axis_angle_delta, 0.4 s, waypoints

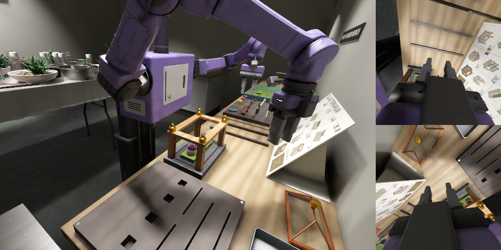R 543 -150 183, -1 0 -100, -63 -78 0, 38. L 392 235 206, 0 0 -100, 100 -4 0, 34. Base. Camera 488 -620 392, -38 82 -43, 89 45 7

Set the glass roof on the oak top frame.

right position: 5.9 -2.0 -3.7; rotation: 0.00 -0.01 1.00 58.2
left position: 0.0 0.1 0.0; rotation: 0.43 0.12 -0.90 0.1
base: 0.0 0.0 0.0
